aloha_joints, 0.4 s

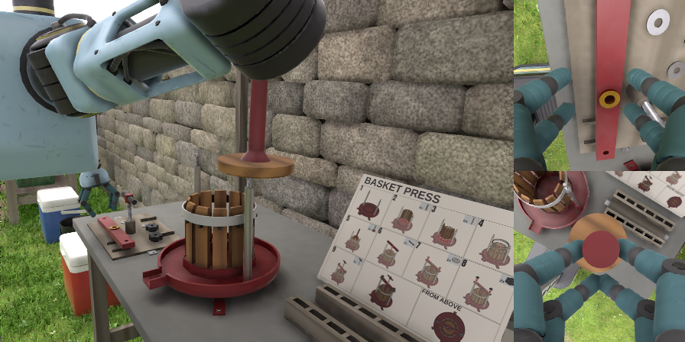R joints 113 74 -56 125 -60 111 -58, 325 -249 551, 32 17 -93, 50 -87 1, 20, tips 19 -17 130, 19 19 131, -19 4 130, -19 -5 130. L joints 99 122 -134 119 -111 52 3, 242 474 88, 15 -5 -99, 99 0 15, 47, tips 18 32 131, 19 -32 131, -19 -31 131, -19 32 131. Torso joints 733. Base. Camera -33 -768 493, 56 80 -22, 82 -57 3
[1.721, 2.137, -2.336, 2.071, -1.939, 0.908, 0.047, 0.42, 0.018, 0.032, 0.131, 0.019, -0.032, 0.131, -0.019, -0.031, 0.131, -0.019, 0.032, 0.131, 1.973, 1.296, -0.980, 2.187, -1.039, 1.929, -1.010, 0.18, 0.019, -0.017, 0.130, 0.019, 0.019, 0.131, -0.019, 0.004, 0.130, -0.019, -0.005, 0.130, 0.733, 0.000, 0.000, 0.000]

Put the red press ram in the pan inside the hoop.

[1.701, 2.091, -2.382, 2.041, -1.957, 0.831, 0.080, 0.42, 0.018, 0.032, 0.131, 0.019, -0.031, 0.131, -0.019, -0.031, 0.131, -0.019, 0.032, 0.131, 2.030, 0.770, -1.114, 2.087, -1.176, 1.802, -0.637, 0.05, 0.019, 0.012, 0.114, 0.019, -0.028, 0.096, -0.019, -0.034, 0.093, -0.019, 0.035, 0.094, 0.733, 0.000, 0.000, 0.000]
